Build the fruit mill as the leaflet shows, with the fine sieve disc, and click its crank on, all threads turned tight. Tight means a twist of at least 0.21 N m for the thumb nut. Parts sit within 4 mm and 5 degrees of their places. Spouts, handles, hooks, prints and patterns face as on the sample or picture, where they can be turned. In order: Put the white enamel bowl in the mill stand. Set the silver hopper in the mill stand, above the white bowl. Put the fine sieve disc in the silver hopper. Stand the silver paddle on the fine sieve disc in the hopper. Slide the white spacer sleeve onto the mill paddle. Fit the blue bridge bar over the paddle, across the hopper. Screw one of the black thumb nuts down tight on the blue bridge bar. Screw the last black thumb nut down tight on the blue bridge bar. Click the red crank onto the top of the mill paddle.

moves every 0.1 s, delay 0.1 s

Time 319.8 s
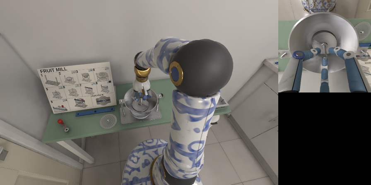C550 R505638360498600501407497535026t500479646i518510647m482510647e528532294 E489550

R521473512t500494500m495503500
R535484520
R545497525
R550509527500499499500
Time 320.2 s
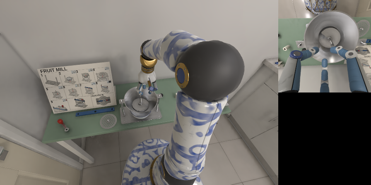C550 R514628366497600501407497536037t500473647i523513647m477513647e530532293 E489550

R550516527
R549521526
R548523525500500499500
R547525524500499499500
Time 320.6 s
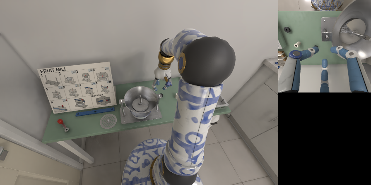C550 R535634377498600501406498535038t500473646i523513647m477514647e535536304 E489550

R547527524
R546530523
R544532522501500499500
R541534520
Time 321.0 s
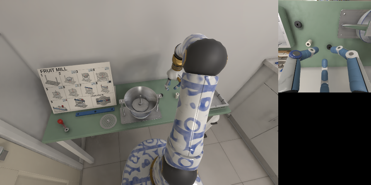C550 R556646387498600500406499534038t500473646i523513647m477514647e542544318 E489550

R536535517
R523532511501499499500
R511526505
R503514501
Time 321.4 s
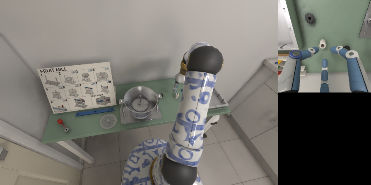C550 R570660394499600500406499533038t500473646i523513647m477514647e550555328 E489550

hold
R499500500
hold
R500501500
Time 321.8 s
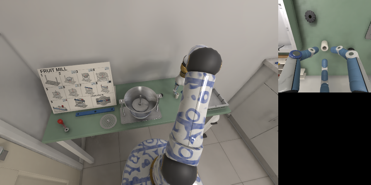C550 R572664395500600500405500533038t500473646i523513647m477514647e551556330 E489550

R501508497
R501515494
R501517495
R500515498
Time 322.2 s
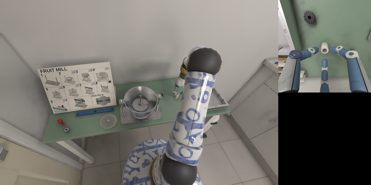C550 R572667393500600500405500533038t500473646i523513647m477514647e551557330 E489550

R500509500
hold
hold
Rt500502500i497498500m503498500
Rt500505500i495497500m505497500
